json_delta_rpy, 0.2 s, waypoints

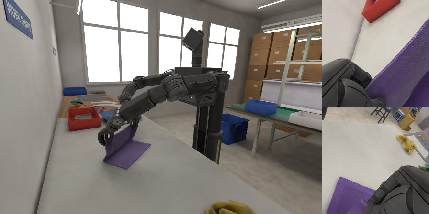R 413 -156 136, 1 -3 -100, -31 95 -3, 0, tips 13 35 104, 15 46 106, 3 43 105, -11 39 103, -23 40 92. L 616 -21 114, 2 -3 -100, -46 89 -3, 0, tips 14 -35 103, 17 -47 104, 3 -48 104, -10 -43 102, -23 -45 92. Base. Camera 761 780 514, -49 -84 -24, -87 50 3

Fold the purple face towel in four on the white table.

{"right": {"position": {"x": -0.2, "y": 0.0, "z": 0.3}, "thumb": {"thumb_x": 1.9, "thumb_y": 17.6, "thumb_z": -8.9}, "index": {"index_x": 1.0, "index_y": -14.3, "index_z": -5.9}, "middle": {"middle_x": 0.2, "middle_y": -5.3, "middle_z": -2.8}, "ring": {"ring_x": 0.0, "ring_y": 0.4, "ring_z": -0.1}, "little": {"little_x": 0.3, "little_y": 0.1, "little_z": -0.1}}, "left": {"position": {"x": 0.0, "y": 0.8, "z": 0.1}, "thumb": {"thumb_x": 0.5, "thumb_y": -15.5, "thumb_z": -7.2}, "index": {"index_x": -0.4, "index_y": 8.9, "index_z": -3.2}, "middle": {"middle_x": 0.4, "middle_y": 2.5, "middle_z": -0.5}, "ring": {"ring_x": 0.0, "ring_y": -0.6, "ring_z": 0.0}, "little": {"little_x": 0.1, "little_y": -0.4, "little_z": 0.0}}}
